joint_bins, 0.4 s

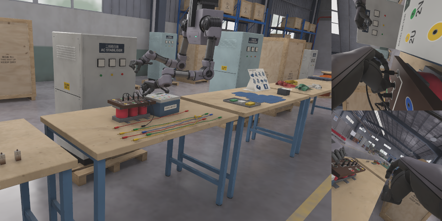R joints -3 14 113 63 -51 -45, 511 -174 285, 42 43 -80, 61 51 60, 10, tips 15 29 108, 22 64 109, 5 44 75, -11 41 66, -27 38 59. L joints -3 2 97 58 -54 -111, 506 144 160, 70 -12 -71, -10 96 -27, 1, tips 14 -34 108, 22 -55 109, 5 -45 62, -12 -43 55, -28 -41 51. Torso joints 710. Base. Camera 953 1988 552, -32 -91 -26, -95 31 7

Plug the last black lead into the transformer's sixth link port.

128 128 128 128 128 128 26 128 128 128 128 128 128 128 128 128 128 128 128 128 128 128 142 125 121 102 99 177 0 128 125 127 128 130 127 128 128 128 128 128 129 128 128 128 128 128 128 128
